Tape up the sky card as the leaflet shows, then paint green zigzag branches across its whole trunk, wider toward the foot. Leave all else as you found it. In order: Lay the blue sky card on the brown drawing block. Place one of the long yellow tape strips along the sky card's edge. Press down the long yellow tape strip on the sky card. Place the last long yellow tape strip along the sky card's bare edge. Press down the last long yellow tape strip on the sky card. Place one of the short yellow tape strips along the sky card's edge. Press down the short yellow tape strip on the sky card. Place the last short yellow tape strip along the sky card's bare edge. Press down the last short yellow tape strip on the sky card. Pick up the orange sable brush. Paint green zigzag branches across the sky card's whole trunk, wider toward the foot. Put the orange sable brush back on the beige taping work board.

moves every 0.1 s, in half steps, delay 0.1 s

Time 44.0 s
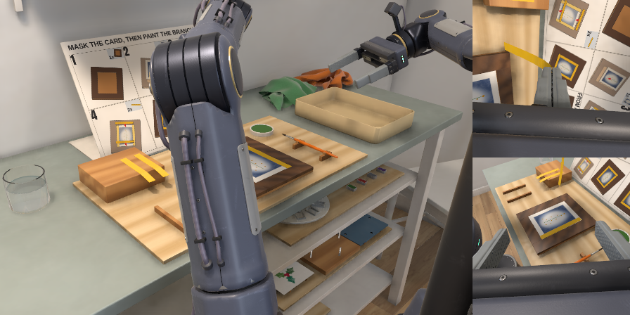C527 R561574494413541473471500596110e616550431 L474582479458579545446439558000e491541374

L546510524
L543510521
L535506515
L529504508
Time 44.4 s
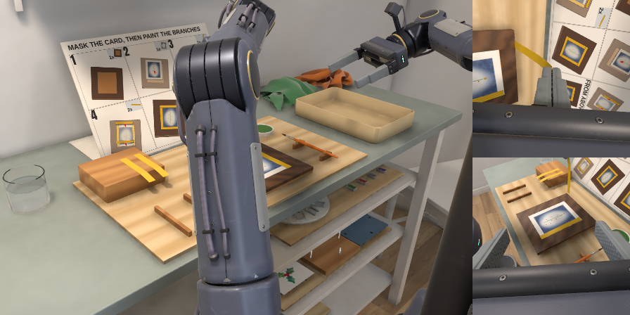C527 R561574494413541473471500596110e616550431 L485584485458579545446438558000e497543381

L515500502
hold
hold
L510514483
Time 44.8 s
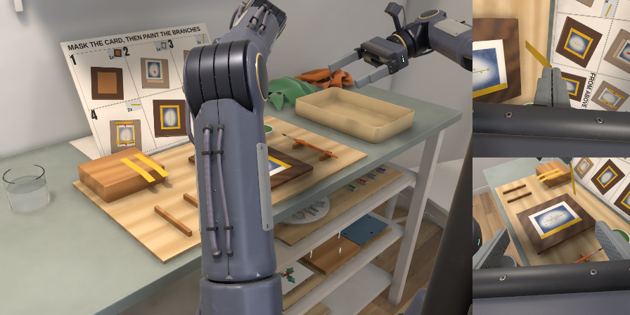C527 R561574494413541473471500596110e616550431 L489585486458579545446438558000e499544383

L522528469
L528528461
L529522463
L529518465
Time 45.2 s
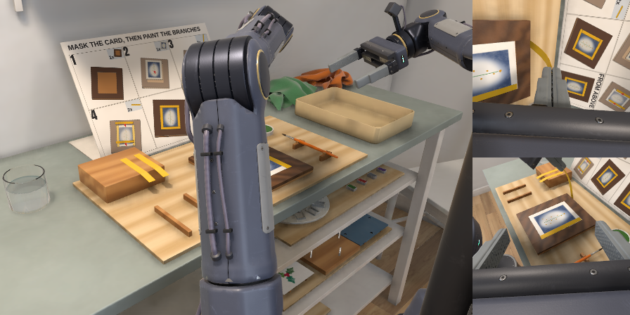C527 R562574494413541473471500596110e616550431 L492590482458579545446438558000e499542378

L529518465
L527518465
L528522467
L528524467
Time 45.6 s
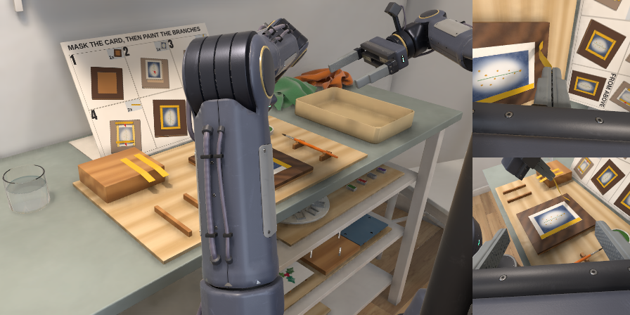C527 R561574494413541473471500596110e616550431 L498594475458579545446438558000e500540374

L526528468
L525528470
L523530471
L523530473
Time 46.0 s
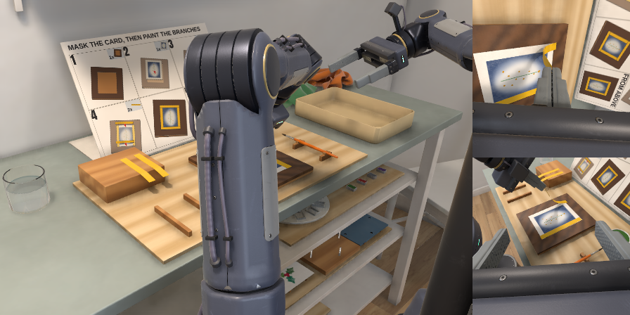C527 R561574494413541473471500596110e616550431 L504599469458579545446438558000e501538370

L523534473
L521534473
L521536473
L517538479
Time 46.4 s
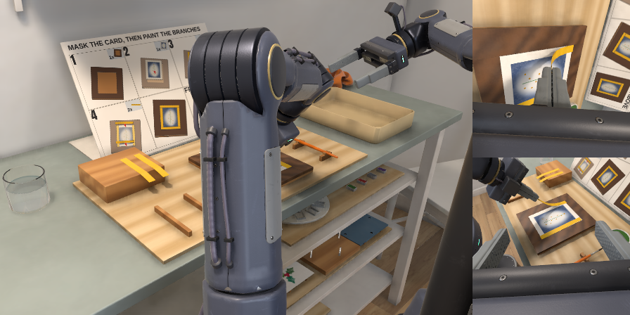C527 R561574494413541473471500596110e616550431 L508605465458579545446438558000e502537369

L512540484
L507536490
L504530493
L501522496499500498500
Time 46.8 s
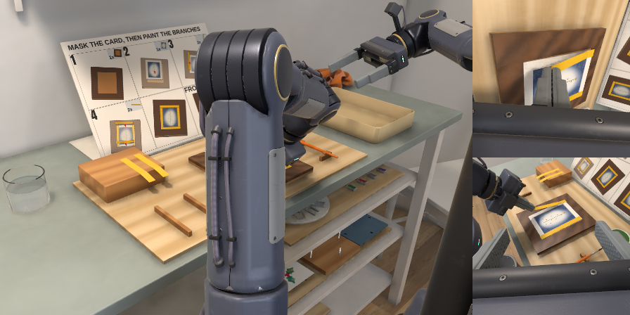C527 R561574494413541473471500596110e616550431 L512614461458579545446438558000e504538370

L500518494
L501512496
L503508495
L501504496
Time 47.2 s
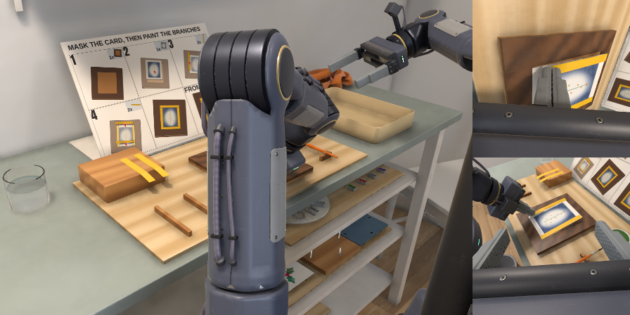C527 R561574494413541473471500596110e616550431 L512619460459579545446439558000e505538371

L501504496
hold
L499502498
hold
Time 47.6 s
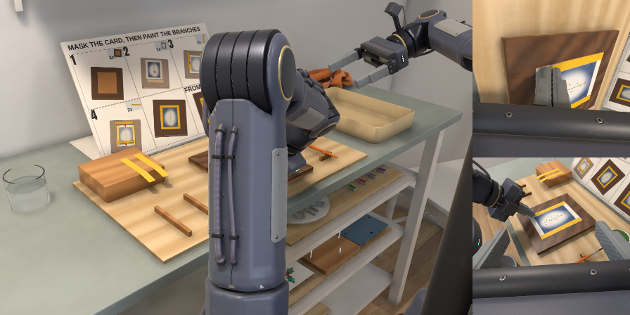C527 R561574494413541473471500596110e616550431 L513620460459579545446439558000e505538371

hold
hold
L499498496500500500514
L499498496500500500508
hold
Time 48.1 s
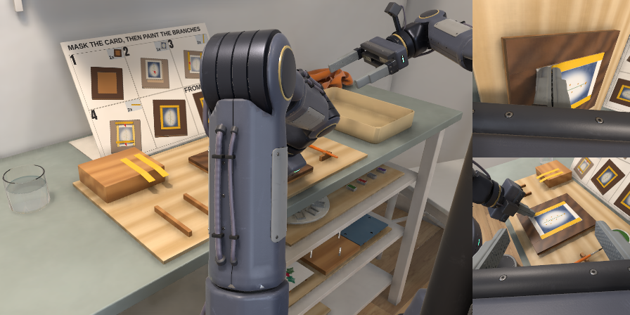C527 R561574494413541473471500596110e616550431 L513620460459579545446439558000e505538371

hold
hold
hold
hold
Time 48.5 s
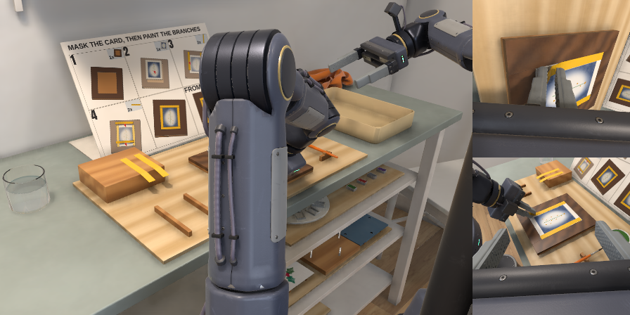C527 R561574494413541473471500596110e616550431 L513620460459579545446439558006e505538371

hold
L501498496
L504498493
L511496487
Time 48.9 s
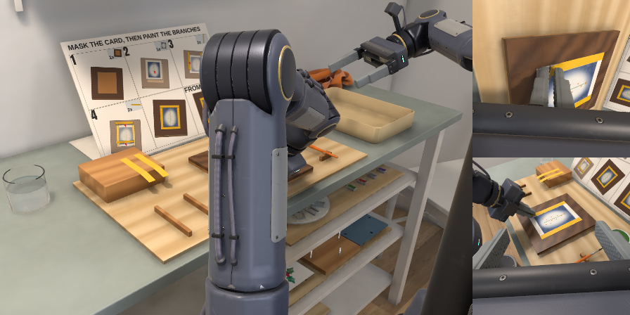C527 R561574494413541473471500596110e616550431 L513620460459579545446439558006e505538371

L513494482
L517492479
L517492479
L513488482
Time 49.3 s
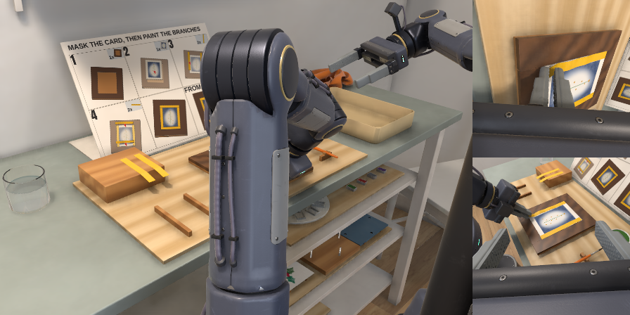C527 R561574494413541473471500596110e616550431 L515619457459579545446439558006e505537369

L507482488
L496478501
L484476515
L466478533
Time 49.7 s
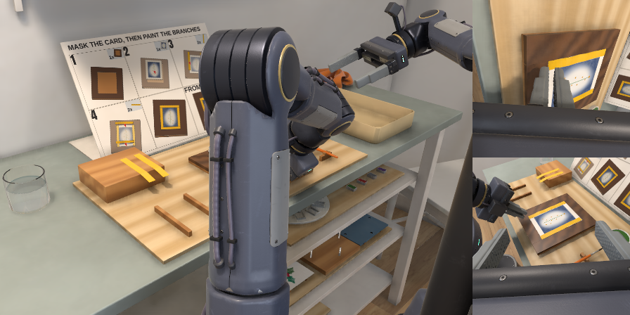C527 R561574494413541473471500596110e616550431 L517616455459579545446439558006e505537367

L450484552
L439492563
L436498566
L434500567
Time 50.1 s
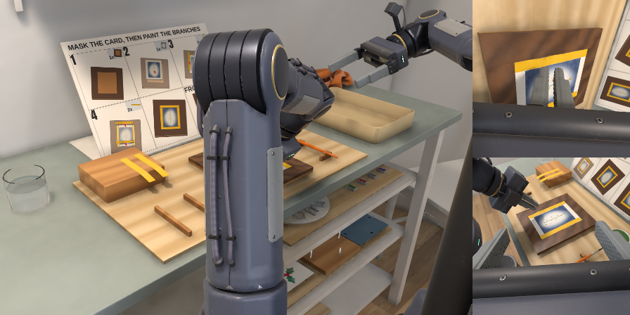C527 R561574494413541473471500596110e616550431 L508613465459579544446439558006e503538372

L434502567
L440508561
L450516550
L464522535
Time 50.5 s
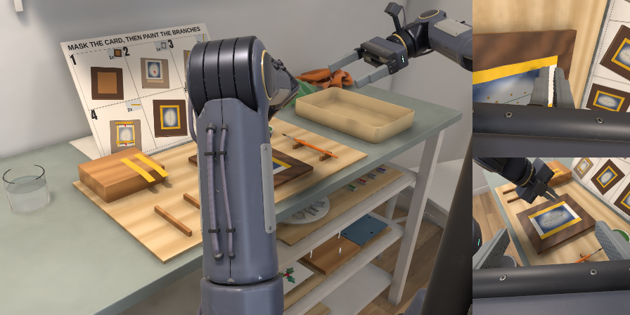C527 R561574494413541473471500596110e616550431 L495614479459580544446439558006e500543380

L481524520
L490520509
L496514501
hold
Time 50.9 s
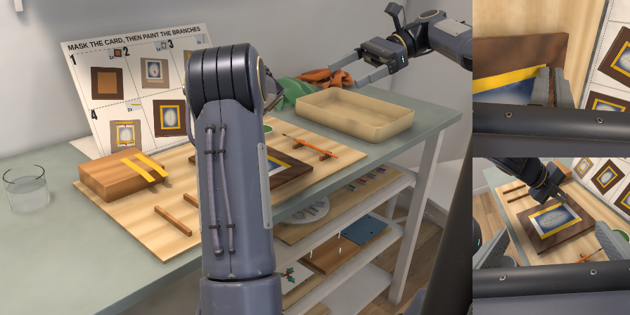C527 R561574494413541473471500596110e616550431 L490619484459579545446439558006e499546386

L501502498
hold
hold
hold
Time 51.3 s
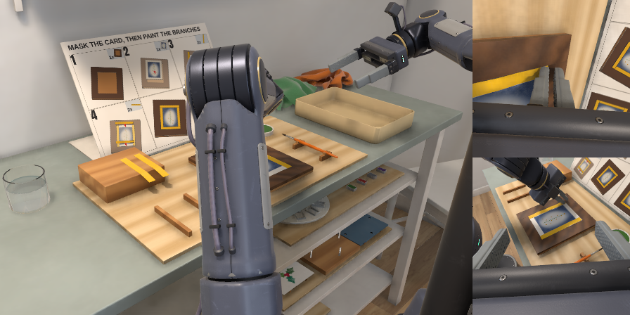C527 R561574494413541473471500596110e616550431 L490620484459579545446439558006e499546386

hold
L499500496
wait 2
L502502493
L509500487
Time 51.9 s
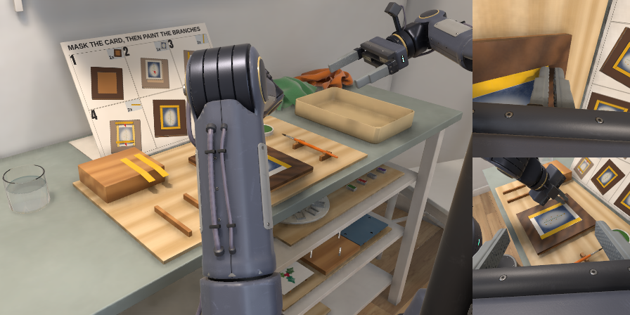C527 R561574494413541473471500596110e616550431 L490620484459579545446439558006e499546386

L520500476
L531500462
L539500456
L541500453
